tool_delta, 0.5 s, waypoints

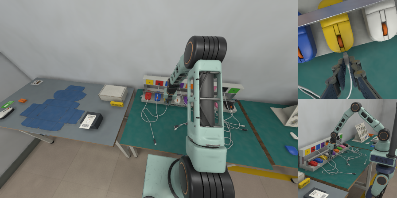R 165 701 550, 2 99 17, 99 1 -17, 11. Base. Camera 769, 0 76 65, 100 0 0

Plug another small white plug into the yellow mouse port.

R519500503499502500489 B500500500
